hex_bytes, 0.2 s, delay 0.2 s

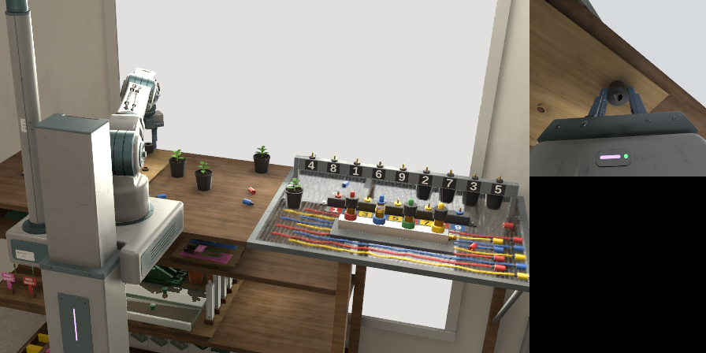R -391 922 2349, 1 100 -1, 90 -1 43, 36. Base. Camera 962, 1 40 92, 100 -3 0

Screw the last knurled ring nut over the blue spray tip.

7908435E080B8047A3C5F800800800
